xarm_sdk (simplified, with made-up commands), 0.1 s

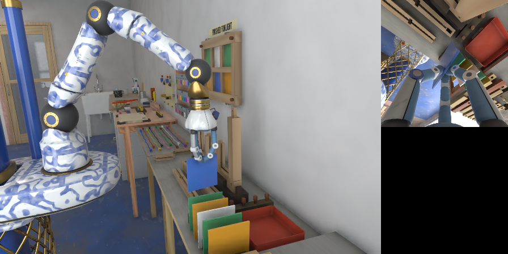R 466 -213 997, 0 -2 -100, 16 -99 2, 0, tips 0 -9 146, 5 4 145, -5 4 145. Base. Camera 231 -914 1263, 27 94 -22, 96 -29 -4
arm.set_servo_cartesian([466.0, -212.7, 997.0, 179.0, 0.0, 9.4])
arm.set_gripper_position(0)
arm.move_thumb(0.0, -9.4, 145.5)
arm.move_index(5.3, 4.3, 145.0)
arm.move_middle(-4.7, 4.3, 145.4)
base.move(0.0, 0.0, 0.0)

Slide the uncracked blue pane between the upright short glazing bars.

arm.set_servo_cartesian([482.2, -186.5, 1035.8, 179.1, 0.5, 19.4])
arm.set_gripper_position(226)
arm.move_thumb(0.0, 18.9, 124.5)
arm.move_index(-26.2, -15.9, 113.2)
arm.move_middle(26.9, -15.9, 112.7)
base.move(0.0, -0.2, 0.0)
